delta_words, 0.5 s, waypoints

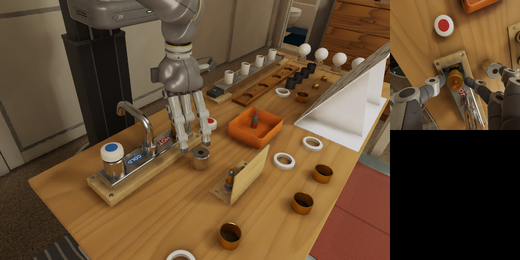R -27 388 561, 0 100 0, 44 0 -90, 41, tips 0 -33 176, 30 100 174, 0 31 178, -30 105 172. Base. Camera 468, 3 60 80, 100 -4 0

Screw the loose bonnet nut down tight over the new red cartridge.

R right 0 ccw 56 open 2t500499500i500523483m500501500r500514490 B500500500
